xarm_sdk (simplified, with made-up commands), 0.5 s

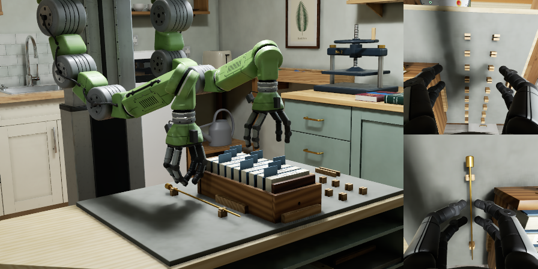R 559 -86 73, 0 0 -100, 0 100 0, 13, tips 18 -15 147, 18 14 146, -18 15 147, -18 -15 146. L 514 241 121, 1 0 -100, 0 100 0, 105, tips 18 61 147, 18 -60 147, -18 -60 147, -18 61 147. Base. Camera 1691 -815 446, -81 56 -19, 57 82 -3
right.set_servo_cartesian([558.6, -85.7, 73.0, 179.8, -0.1, 179.8])
right.set_gripper_position(87)
right.move_thumb(18.4, -14.8, 146.7)
right.move_index(18.4, 14.2, 146.4)
right.move_middle(-18.4, 14.5, 146.8)
right.move_ring(-18.4, -14.6, 146.3)
left.set_servo_cartesian([513.9, 240.9, 121.3, 180.0, 0.4, -179.9])
left.set_gripper_position(709)
left.move_thumb(18.3, 60.6, 147.2)
left.move_index(18.4, -60.5, 146.6)
left.move_middle(-18.4, -60.2, 146.8)
left.move_ring(-18.4, 61.0, 146.7)
base.move(0.0, 0.0, 0.0)

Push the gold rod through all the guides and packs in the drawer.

right.set_servo_cartesian([558.9, -84.1, 58.2, 179.8, -0.1, 179.8])
right.move_thumb(18.4, -15.0, 146.5)
right.move_index(18.4, 14.7, 146.3)
right.move_middle(-18.4, 14.1, 147.0)
right.move_ring(-18.4, -15.1, 146.0)
left.set_servo_cartesian([514.1, 240.7, 121.2, 180.0, 0.4, -179.9])
left.set_gripper_position(711)
left.move_thumb(18.3, 60.7, 147.2)
left.move_index(18.4, -60.8, 146.6)
left.move_middle(-18.4, -60.2, 146.7)
left.move_ring(-18.4, 60.2, 146.7)
